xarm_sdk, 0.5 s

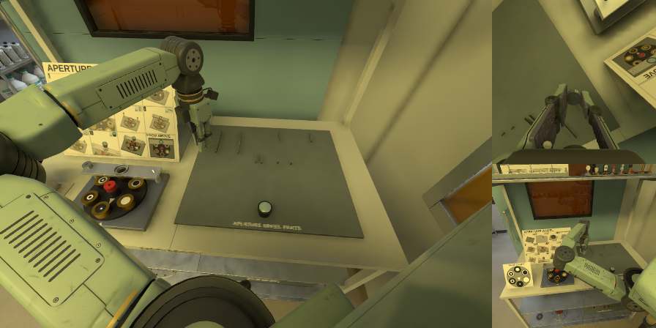R 700 -139 903, 0 0 -100, 93 38 0, 23. Base. Camera 226 -38 1310, 59 -32 -74, -48 -88 0
arm.set_servo_cartesian([700.4, -139.4, 902.8, 179.8, 0.2, 112.0])
arm.set_gripper_position(164)
base.move(0.0, 0.0, 0.0)

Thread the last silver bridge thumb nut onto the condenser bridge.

arm.set_servo_cartesian([687.0, -85.6, 906.7, 179.9, 0.1, 133.9])
arm.set_gripper_position(103)
base.move(0.1, 0.0, 0.0)
